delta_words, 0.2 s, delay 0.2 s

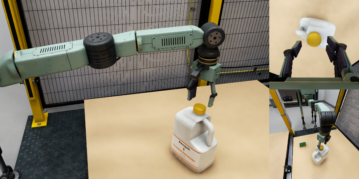R 251 477 736, 1 100 -1, -72 1 70, 68. Camera 953, 0 51 86, 100 0 0

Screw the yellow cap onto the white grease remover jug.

R left 29 up 57 near 5 tipaway 0 open 18
